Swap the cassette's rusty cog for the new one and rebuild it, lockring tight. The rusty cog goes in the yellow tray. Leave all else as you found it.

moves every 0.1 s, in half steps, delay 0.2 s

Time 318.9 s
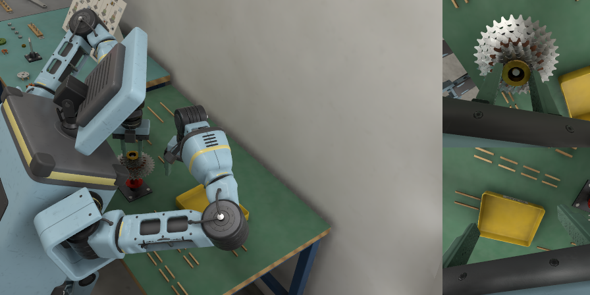C540 R491743496500600500406500534110e516707425 L446759538500600500600500504037e406681599

L514468515500514500500e498528521
R498500501500500500484 L527478530500524500500e503542528
R488502511 L544496549498536501500
R475506526 L556514565498548501500
R453510548 L567532580500556500500
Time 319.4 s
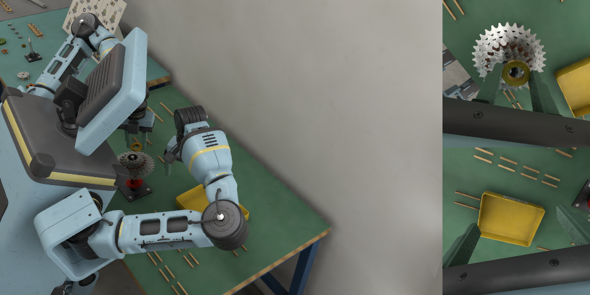C540 R490743496500600500406500534101e516708425 L450753543500600500600500491037e406687604

R432514566 L576542588499564498500
R417516580e485480604 L577554590499566498500e512554519
R410518587e475478614 L574564585500562497500e516550511
R407518590 L573572580500560497500e520554507
R409518588502500499500 L570576577500558497500e526550501
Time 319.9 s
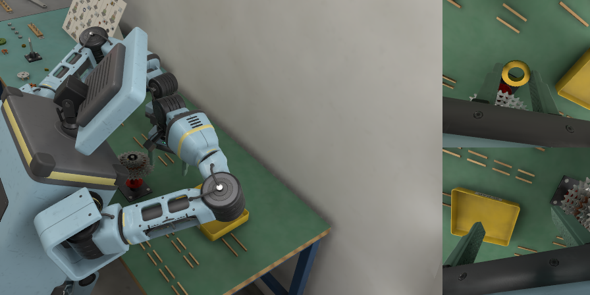C540 R473746512500600499406500534094e515704444 L469764566499600499580501439037e408702611

R417516582 L563572570500552497500
R427516572 L554566559500544497500
R442524556 L538562541500532497500
R459534538 L524560522500518497500
R477534522 L512554509502508499500
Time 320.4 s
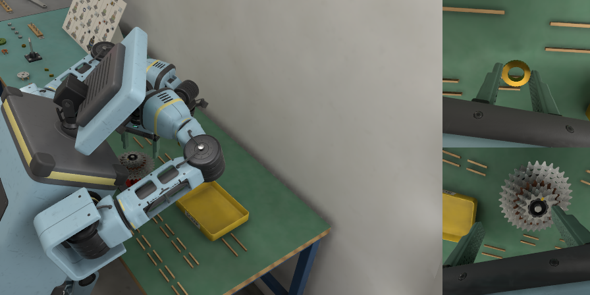C540 R450751533501600500406501534094e503701474 L485783585499600500543500410037e414716611

R492530509 L505548504
R500518503 L502536499
R500506500500500500500 L502524499
L500512500
hold
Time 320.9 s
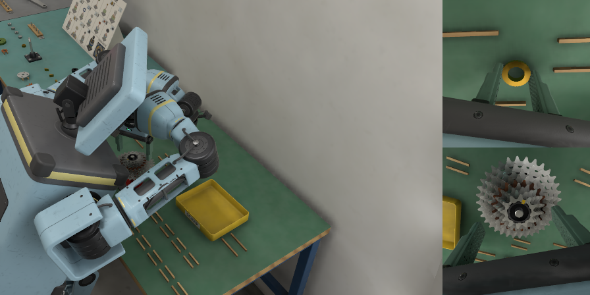C540 R446758538500600500406500534094e499705481 L487796587499600500538501407037e417723610

hold
hold
L500502500
L500504500
L500508500
L500500500
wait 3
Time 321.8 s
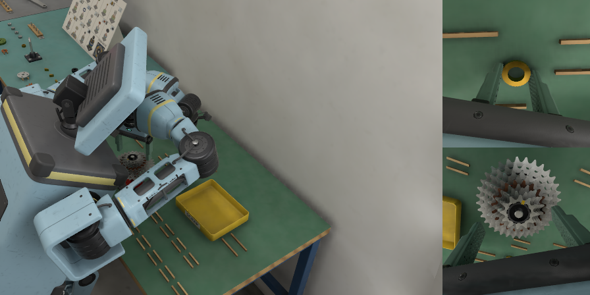C540 R446758538501600500406501534094e499705481 L487797587500600500538500407037e417724610

hold
hold
R497508500500488500491 L500500500500500500510
R493518498500476500500
R492524496500470500500
R493526498500472500500
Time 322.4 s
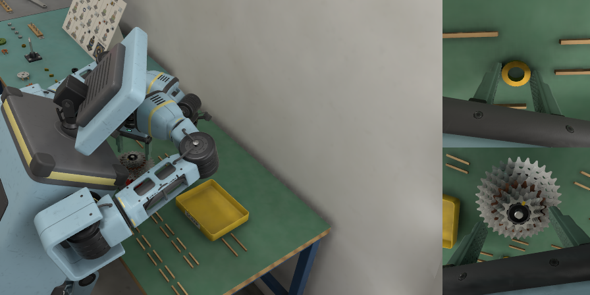C540 R446759538501600500404501528085e499706481 L487797587499600500538501407047e417724610

R496524498500482500500
R497518500
R500510500
hold
hold
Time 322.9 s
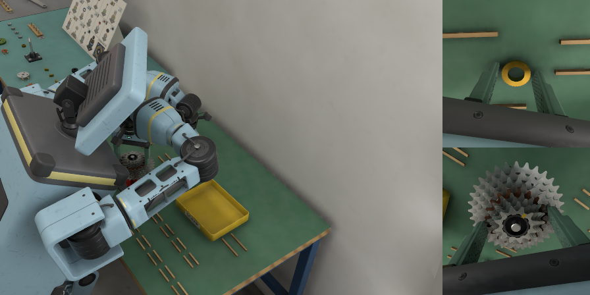C540 R444765537500600500401500512085e500710483 L487797587499600500538501407047e417724610

hold
R500498500
R500496500500500500478
R500496500
hold
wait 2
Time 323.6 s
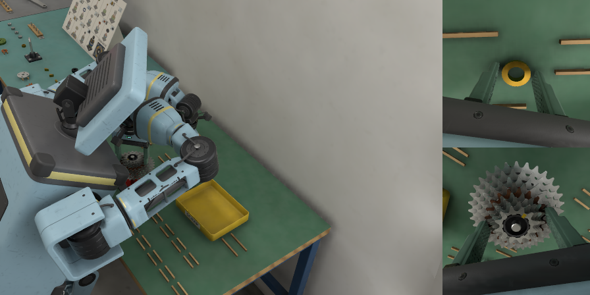C540 R444765537500600500401500512075e500710483 L487797587499600500538501407047e417724610

hold
R500488500
R500476500
R500470500
R500468500 L502496499
R502468499 L502480499
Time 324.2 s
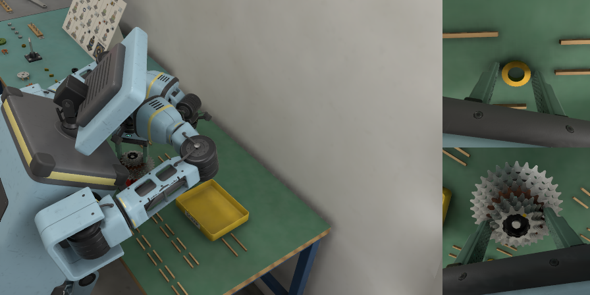C540 R444762537501600500401501512075e500709482 L487797587499600500538501407047e417724610

R505470494 L499462498500502500504
R511474484 L494446495500504500500
R518478477e512486476 L488438487500506500500
R526486468e521490464 L474436469500512500500
R533494460e529500456 L458438454500518500500
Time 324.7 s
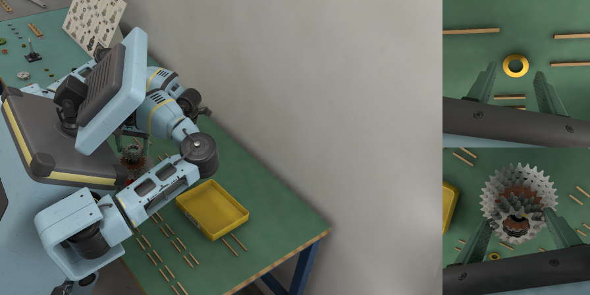C540 R446754535501600500401501512075e500705480 L487790586500600500537500407051e416721610

R544496449e534504445 L450438443500524500500
R552498439e539504428 L446436438498526501500
R559498428 L444436435500526503500
R566498421 L441438432500528503500
R569498418498500501500 L439444428498530501500e490460493
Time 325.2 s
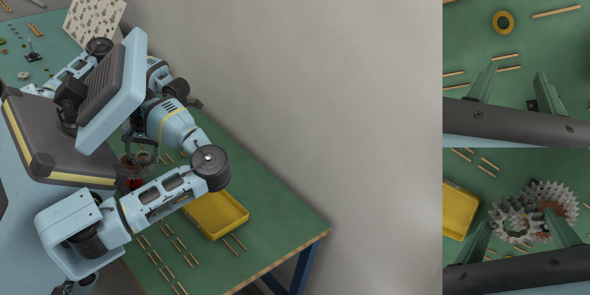C540 R456752523501600500401501512075e508705466 L476772573500600500519500402051e410711612

R569498418 L438452427498530501500e496466491
R567498420 L434462425498532501500e503474488
R567498420 L432472423500532503500e506474488
R567496420500500500500 L436478428500530503500e512474483
R569496418 L445486436498526501500e516480481
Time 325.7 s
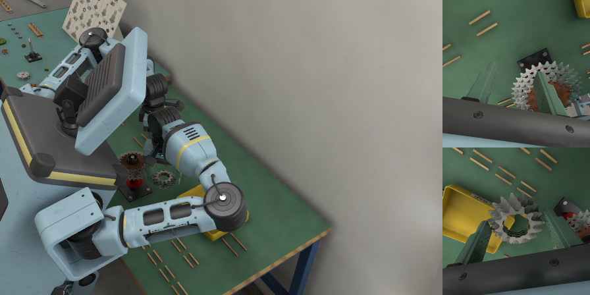C540 R475752501500600500401500512075e517710437 L459758554500600500491500400051e408702610

R569498418 L458506451498520501500
R567498420 L472530466498514501500
R565498424 L487542482
R562498429500500500500 L495544494500502500500
R555498436e468508427 L499536498
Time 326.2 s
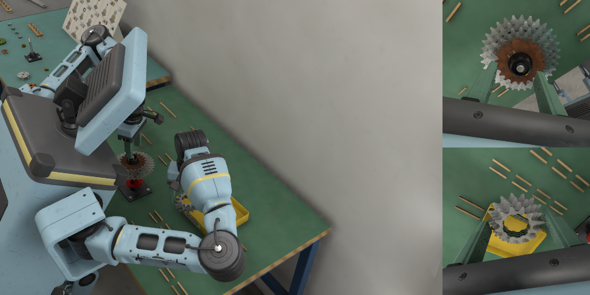C540 R494751479500600500401500512075e515716407 L446757538500600500470500405051e412699607

R548498444e471506442 L500524500
R538498454
R531498464
R522500473
R514498482
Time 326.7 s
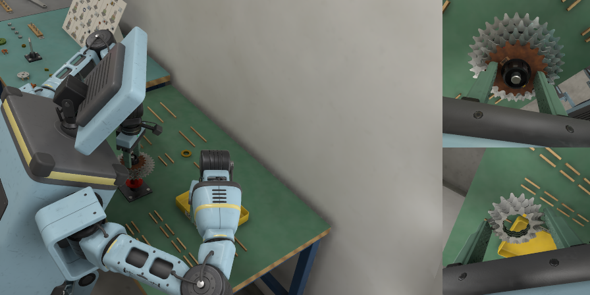C540 R509751463500600500401500512075e507720389 L446765537500600500469500405051e414702607

R507498492
hold
hold
R500500500
L501502502500500500475
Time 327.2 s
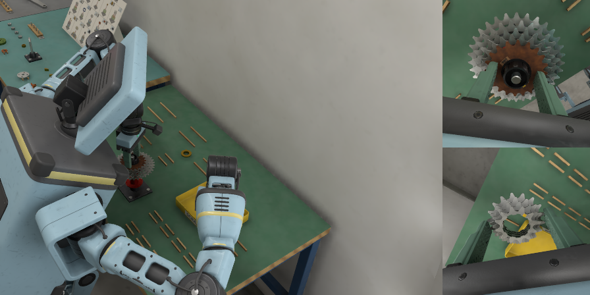C540 R512751459500600500401500512075e505721386 L446765537500600500469500405051e414703607

hold
hold
hold
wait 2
L498482501
L498460501
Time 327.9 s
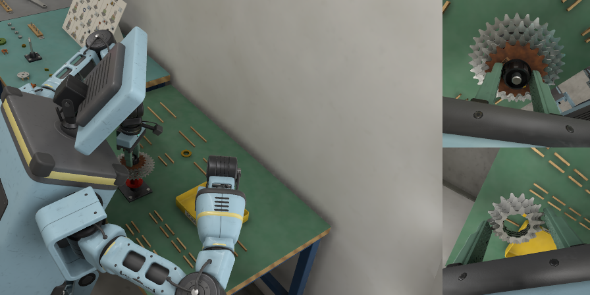C540 R512751459500600500401500512075e505721386 L446765538500600500469500405039e414703607

L498448507
L494450519
L490470540
L486496561e441512534
L478518584e420532547
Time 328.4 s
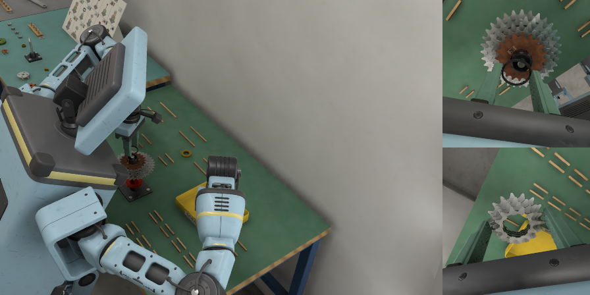C540 R512751459500600500401500512075e505721386 L445755541500600500469500405039e410699608

L472530603500500500500e401546552
L470548610e393558548
L472564609500500500500e395562536
L476578601e405560524
L478588591500500500500
